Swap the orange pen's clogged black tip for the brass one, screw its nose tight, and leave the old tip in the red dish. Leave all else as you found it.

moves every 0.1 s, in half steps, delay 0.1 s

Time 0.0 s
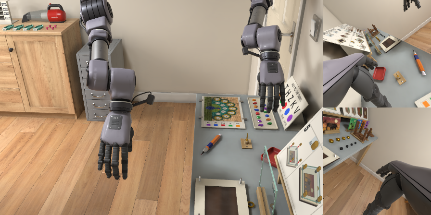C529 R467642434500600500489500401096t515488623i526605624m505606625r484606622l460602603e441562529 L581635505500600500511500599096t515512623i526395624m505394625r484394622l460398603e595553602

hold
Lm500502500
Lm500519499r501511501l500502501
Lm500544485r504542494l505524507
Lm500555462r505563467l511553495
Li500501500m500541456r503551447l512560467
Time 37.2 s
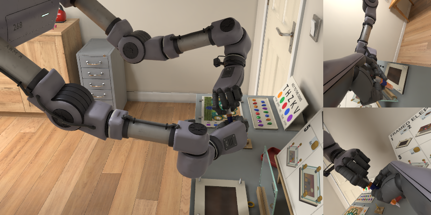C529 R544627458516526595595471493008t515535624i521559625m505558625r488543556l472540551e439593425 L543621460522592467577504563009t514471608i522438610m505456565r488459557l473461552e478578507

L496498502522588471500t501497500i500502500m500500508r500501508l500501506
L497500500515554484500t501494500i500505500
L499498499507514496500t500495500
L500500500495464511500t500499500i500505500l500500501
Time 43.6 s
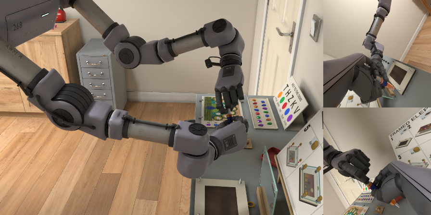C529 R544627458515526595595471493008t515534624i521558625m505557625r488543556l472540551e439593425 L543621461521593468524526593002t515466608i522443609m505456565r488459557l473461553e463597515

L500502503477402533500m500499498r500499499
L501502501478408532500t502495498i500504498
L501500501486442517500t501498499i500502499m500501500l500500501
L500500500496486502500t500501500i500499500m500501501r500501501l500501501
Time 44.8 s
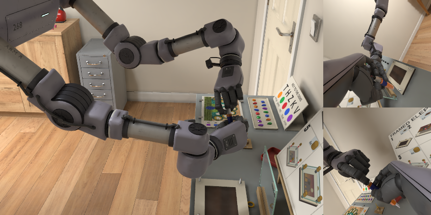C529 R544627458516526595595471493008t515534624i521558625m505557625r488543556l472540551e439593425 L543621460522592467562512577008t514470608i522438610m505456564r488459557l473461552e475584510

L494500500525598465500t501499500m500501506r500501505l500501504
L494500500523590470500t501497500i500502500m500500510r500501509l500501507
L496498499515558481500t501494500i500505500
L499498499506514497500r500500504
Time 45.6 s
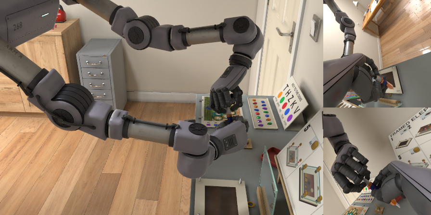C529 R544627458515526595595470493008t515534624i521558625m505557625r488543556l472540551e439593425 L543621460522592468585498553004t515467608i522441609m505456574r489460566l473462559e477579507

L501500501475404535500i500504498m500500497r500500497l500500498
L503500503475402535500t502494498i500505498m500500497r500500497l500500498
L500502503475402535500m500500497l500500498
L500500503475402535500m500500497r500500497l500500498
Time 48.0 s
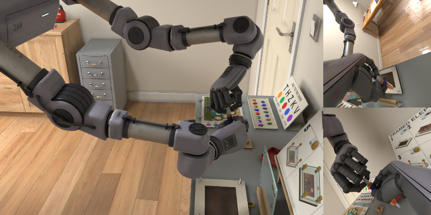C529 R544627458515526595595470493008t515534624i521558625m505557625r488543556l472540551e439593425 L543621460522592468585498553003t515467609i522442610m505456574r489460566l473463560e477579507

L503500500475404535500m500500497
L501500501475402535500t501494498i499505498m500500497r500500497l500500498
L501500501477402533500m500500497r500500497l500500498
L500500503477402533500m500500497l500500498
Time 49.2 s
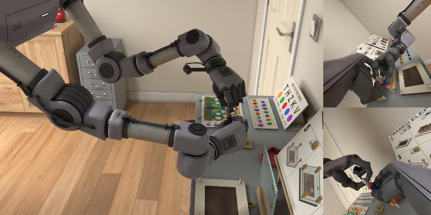C529 R544627458516526595595471493008t515534624i521558625m505557625r488543556l472540551e439593425 L543621461522592468491534593004t514468608i522441609m505456569r489460561l473463556e459600515

L500498497523598467500
L497498497523598467500
L496498499522596468500m500500501
L496498499523598467500r500500501
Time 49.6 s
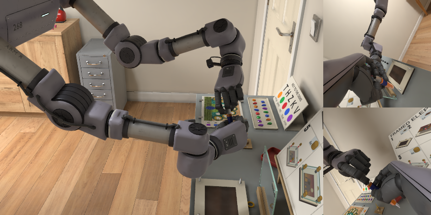C529 R544627458516526595595471493008t515534624i521558625m505557625r488543556l472540551e439593425 L543621461522592467571508570007t514469608i522439609m505456569r489460561l473463556e475583510

L496498499523596467500i500499500m500500502r500500502l500500502
L496498499522590468500t501497500i500501500m500501505r500500505l500500504
L497498500514554483500t501495500i499504500
L497500500m500500503
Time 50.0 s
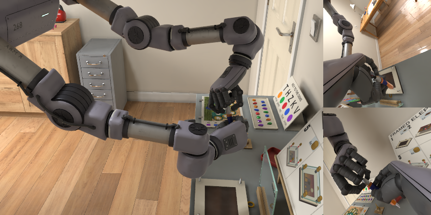C529 R544627458515526595595471493008t515534624i521558625m505557625r488543556l472540551e439593425 L542621460521592466597484518004t515467608i522440609m505457573r489460566l473463559e481567500

Lt501501500i500504500
L499500499501500499500t501499499i500501499r500500499
Lt501496498i500503498m500500497r500500497l500500498
L500500500t501494498
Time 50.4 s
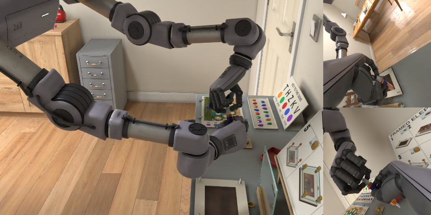C529 R544627458515526595595471493008t515534624i521558625m505557625r488543556l472540551e439593425 L542621460522592467597483517003t515467608i522442609m505456574r489460565l473463559e481567500

L500500500500494503500t501493498i500505498m500500497r500500497l500500497
L501500501492460514500m500500497r500500497
L503500500484426526500m500500497l500500498
L503502503478410532500t501493497i499506497m500500497r500500497l500500498
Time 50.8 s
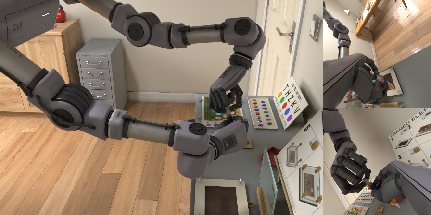C529 R544627458515526595595470493008t515534624i521558625m505557625r488543556l472540551e439593425 L542621460522592468592491537001t515466608i522442609m505456570r489460562l473463556e479574504

L503500503477408533500m500500497l500500498
L503500503477406533500m500500497r500499497l500500498
L503502503477406533500m500500497r500499497l500499498
L501502501477406533500
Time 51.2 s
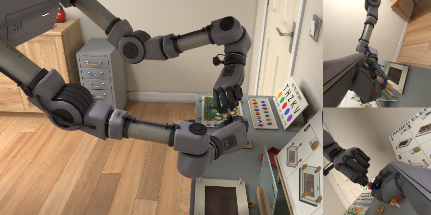C529 R544627458515526595595470493008t515534624i521558625m505557625r488543556l472540551e439593425 L543620461521593469546519587001t514466608i522443609m505456566r488459558l473463554e468592514

L501502501478408532500m500499498r500499498l500499498
L500502503477406530500
L500500503478414529500t502495498i500504498
L499500501486444517500t501498499i500502499m500501500l500500501
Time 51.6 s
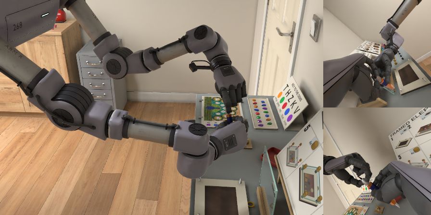C529 R544627458515526595595470493008t515534624i521558625m505557625r488543556l472540551e439593425 L543621461521592468474537589001t514465608i522443609m505455564r488458556l473461552e452604513

L500500500497488503500t500501500i500499500m500501501r500501501
L501500499508536486500
L500500497518572473500t500501500i500499500
L500498497520588467500t500501500i500499500
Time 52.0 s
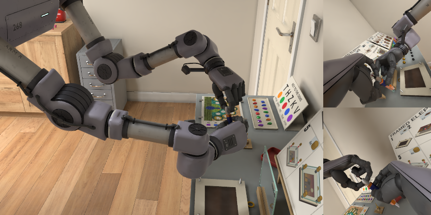C529 R544627458515526595595470493008t515534624i521558625m505557625r488543556l472540551e439593425 L543621461522592468488535593003t513467608i522441609m505456564r488459557l473461553e456602515

L500498497519592468500t500502500i500498500
L499498499522596468500t500502500
L499496499522594468500
L497496497522594468500t501501500i500499500m500500502r500500501l500501501
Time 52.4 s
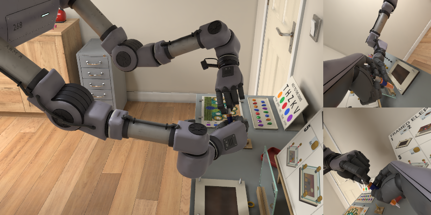C529 R544627458516526595595470493008t515534624i521558625m505557625r488543556l472540551e439593425 L543621461522592468550518585006t513469608i522439609m505456565r488459557l473461553e472587512

L497498500522594468500t501500500i500499500r500500502l500501502
L497500500522592468500i500499500m500500505r500501504l500501503
L497500500521586470500t502497500i500502500m500500508r500501508l500500506
L496498499515552481500t501494500i499505500
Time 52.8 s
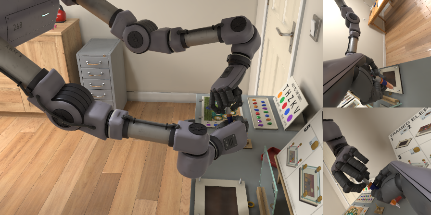C529 R544627458516526595595471493008t515534624i521558625m505557625r488543556l472540551e439593425 L542621460522592466594490532007t514469608i522438609m505457568r489460560l473463556e481569501

L497498500506510497500l500500503
L501500501493464513500t501500500i500500499
L503500500485428524500t501498498i500501498m500500499r500500499l500500499
L503500500481412532500t502496497i500504497m500500497r500500497l500500497
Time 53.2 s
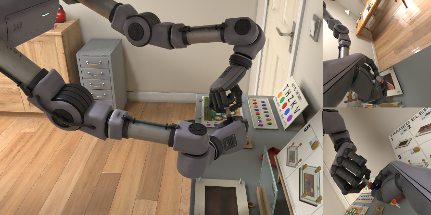C529 R544627458515526595595470493008t515534624i521558625m505557625r488543556l472540551e439593425 L543621460522592468593491537003t515467609i522441609m505456574r489460566l473462560e479574504

L501502501478408534500t501494498i500505498
L503500503477406533500t501494498i500505498m500500497r500500497l500500497
L502500504477406533500t501494498m500500497r500500497l500500498
L501502501477404533500i500505498m500500497l500500498
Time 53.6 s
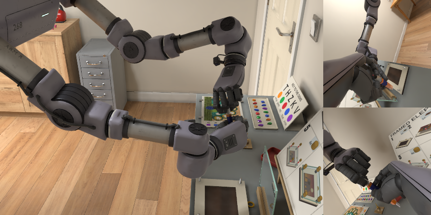C529 R544627458515526595595470493008t515534624i521558625m505557625r488543556l472540551e439593425 L543621461521593468539522590002t515466608i522442608m505456570r489460561l473462556e469592514

L501502501477406533500t502494498m500500497r500500497l500500498
L500500503477406533500m500500497r500499497l500499498
L500500503479412527500t502495498i500504498m500500498r500500498
L500500500488444516500t501499499i500501499m500500501r500500501l500500501
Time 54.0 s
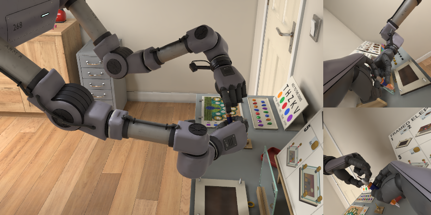C529 R544627458515526595595470493008t515534624i521558625m505557625r488543556l472540551e439593425 L543621461520593468475537590001t514466608i522442609m505456566r488459558l473462554e452604513

L500500500496488502500t500501500i500500499m500500502
L501498499508536486500i500499500r500500502
L500500497516572474500t500501500i500499500
L500498497519588468500t500501500i500499500
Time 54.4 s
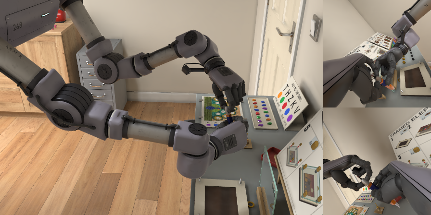C529 R543627458515526595595471493008t515534624i521558625m505557625r488543556l472540551e439593425 L543621461521592468480536591004t514467608i522441609m505456568r489460560l473462555e456602515

L499498499522592468500t500502500i500498500
L499498499522592468500
L499496499521592470500
L497498497522594468500m500500501r500500501
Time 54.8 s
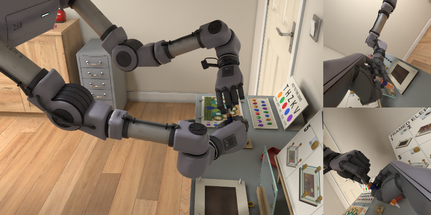C529 R544627458516526595595471493008t515534624i521558625m505557625r488543556l472540551e439593425 L543621461522592468558514580006t514469608i522439609m505456568r489460560l473462555e472587512

L496498499522594468500t501500500i500499501m500500503r500500503l500500502
L496498499522592468500m500500504r500500504l500500504
L497498500521586470500t501497500i500501501m500500505r500500505l500500504
L497498500514552483500t501494500i500505500
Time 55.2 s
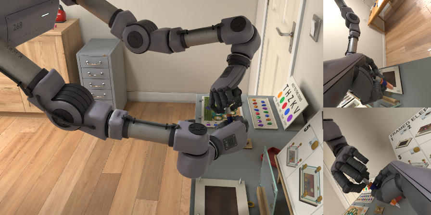C529 R544627458516526595595471493008t515534624i521558625m505557625r488543556l472540551e439593425 L542621460522592466594490532007t515469608i522439609m505456571r489460564l473462558e480569501

L497498500507512496500
L500500500495464511500t501500500i500500499
L503502500484426526500t501498498i500502498m500500499r500500499l500500499
L504502501480412533500t501495497i500504497m500500497r500500497l500500497
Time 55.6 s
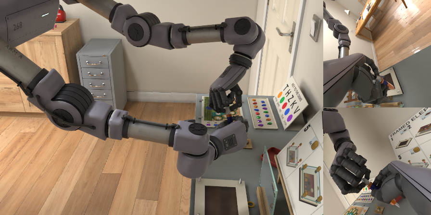C529 R544627458515526595595470493008t515534624i521558625m505557625r488543556l472540551e439593425 L542620460522592468593491536003t515467609i522441609m505456574r489460566l473462559e479574504

L503500503478406534500t501494497i500505498
L501500501477406533500t501494498i500505498m500500497r500500497
L501500501478408532500m500500497r500500497l500500498
L501500501478406532500t501494498m500500497l500500498
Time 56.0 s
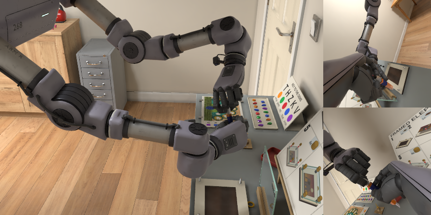C529 R544627458515526595595470493008t515534624i521558625m505557625r488543556l472540551e439593425 L543621461521593469547519586002t515466608i522442609m505456570r489460563l473462556e468592514

L501500501475406532500i500506498m500500497r500500497l500500498
L500502503475406532500m500500497l500499498
L500500503479412530500t502495498i500504498
L501500501486446517500t501498499i500501499m500500501r500500501l500500501
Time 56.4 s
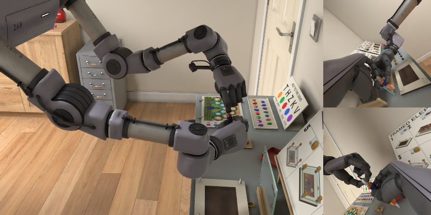C529 R543627458515526595595471493008t515534624i521558625m505557625r488543556l472540551e439593425 L543621461520593468468537587001t514466608i522442609m505456566r489460559l473461553e452604513

L501498499494486503500t500501500i500499500m500500502
L501498499508534486500
L500500497518572473500t500501500i500499500
L500498497521588470500t500501500i500498500
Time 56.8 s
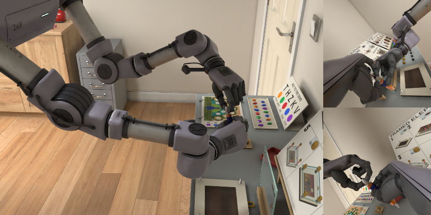C529 R543627458515526595595471493008t515534624i521558625m505557625r488543556l472540551e439593425 L543621461521592468480536591004t514467608i522441609m505456568r489460561l473462555e456602515

L499498499522592468500t500502500i500498500
L499498499520592467500
L499498499520594467500
L499498499521594470500
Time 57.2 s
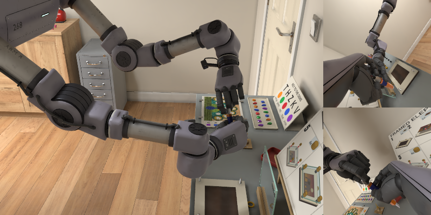C529 R544627458516526595595471493008t515534624i521558625m505557625r488543556l472540551e439593425 L543621461522592468550518585006t514469608i522439609m505456568r489460561l473462555e472588512

L497498497523594470500t501500500i500499500m500500502r500500502l500500502
L496498499523592467500m500500504r500500504l500501503
L494498500521584470500t501497500i500502500m500500506r500500505l500501504
L496498502514552483500t501494500i500505500
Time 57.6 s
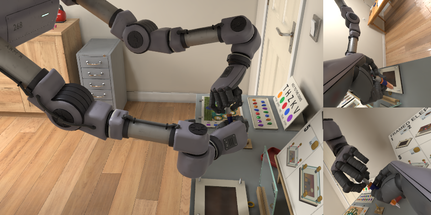C529 R544627458516526595595471493008t515534624i521558625m505557625r488543556l472540551e439593425 L542621461522592466596486525006t515469608i522439609m505456572r489460564l473463558e480570501

hold
L500500500t501500500i500500499
Lt501498498i500502498m500500499r500500499l500499499
Lt501495497i500504497m500500497r500500497l500500498
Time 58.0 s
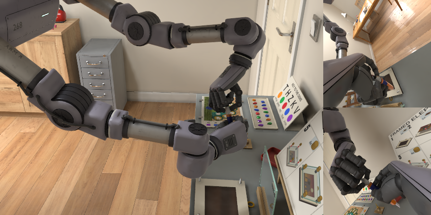C529 R544627458515526595595470493008t515534624i521558625m505557625r488543556l472540551e439593425 L542620461522592467597483517003t516467609i522441609m505456574r489460566l473463559e481567500

Li500505498l500500497
L500500500500494503500t500494498i499505498m500500497r500500497
L500500500492460514500m500500497r500500497l500500498
L503498500482422527500t501495498m500500497l500500498
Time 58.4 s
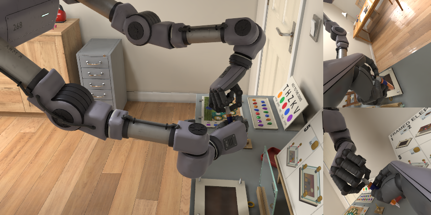C529 R544627458516526595595470493008t515534624i521558625m505557625r488543556l472540551e439593425 L542620460522592468595488530002t515466608i522442609m505456570r489460562l473463556e480570502

L503500503477404533500m500500497r500500497l500500498
L503498503477404533500i500504498m500500497l500499498
L503498503475402535500m500500497r500499497l500499498
L503498503475400535500m500500497l500499498
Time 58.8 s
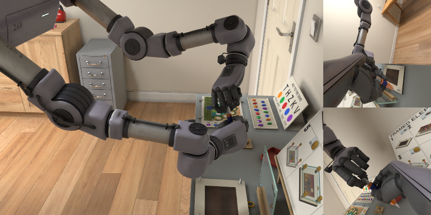C529 R544627458515526595595470493008t515534624i521558625m505557625r488543556l472540551e439593425 L543620461521593469558514580002t515466608i522442609m505456567r489460559l473462554e471589513

L500500503475402535500
L500500503474402533500m500499498r500499499l500499499
L500498503477402533500m500499498
L500498503479408530500t501496499i500503499r500499499l500499499
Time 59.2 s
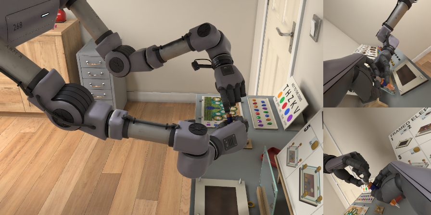C529 R544627458515526595595471493008t515534624i521558625m505557625r488543556l472540551e439593425 L543620462520593468484535592002t515466608i522442609m505456564r488458557l473461552e453603514

L501498501486442517500
hold
hold
hold
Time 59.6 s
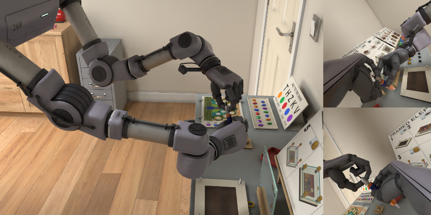C529 R544627458515526595595470493008t515534624i521558625m505557625r488543556l472540551e439593425 L543620462521592467450539577002t515466608i522442609m505455563r488457556l472460551e447606511

L497492503501504499500
L496482507501510496500
L495466511503516494500
L492458517506522494500
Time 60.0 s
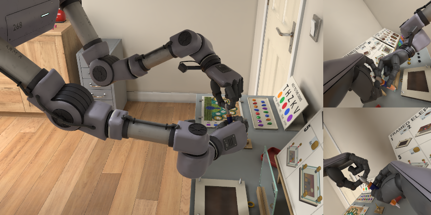C529 R544627458515526595595471493008t515534624i521558625m505557625r488543556l472540551e439593425 L542617463521592467455539580002t515466608i522442609m505455563r488457556l472460551e448606512

Rt504535483i499485494m500478486 L496464530507520496500
L502480547510514498500
L510506570513504507500
L518530586514494514500
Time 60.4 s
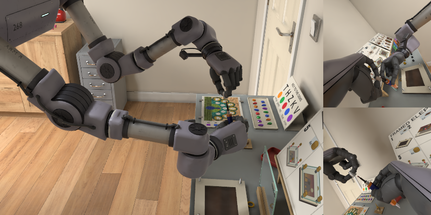C529 R544627458515526595595471493008t515534624i521558625m505557625r488543556l472540551e439593425 L542611471520594471466534587002t515466608i522442609m505455563r488457556l472460551e454605521

L518548586513488515500
L516562573513488512500
L511586552512488511500
L506600531509490508500
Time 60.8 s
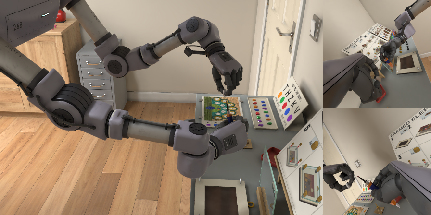C529 R544627458515526595595471493008t515534624i521558625m505557625r488543556l472540551e439593425 L546626490511598483455520587002t515466608i522442609m505455563r488457556l472460551e455606532

L501610525509490508500
L494614527510492507500
L487614529511494505500
L482614530511494505500
